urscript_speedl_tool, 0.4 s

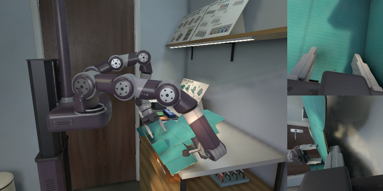R 250 428 825, -5 38 92, 44 84 -32, 0. L 85 456 1020, 45 76 -47, -89 38 -23, 75. Base. Camera 1363, 0 22 98, 100 0 0

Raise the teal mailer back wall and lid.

speedl(in_tool([-0.009, -0.109, 0.007, -0.17, 0.17, 0.00]), a=5) # right
rq_move(255) # right
speedl(in_tool([0.001, 0.000, 0.000, 0.00, 0.00, 0.00]), a=5) # left
rq_move(52) # left
set_base([0.000, 0.000, 0.000])
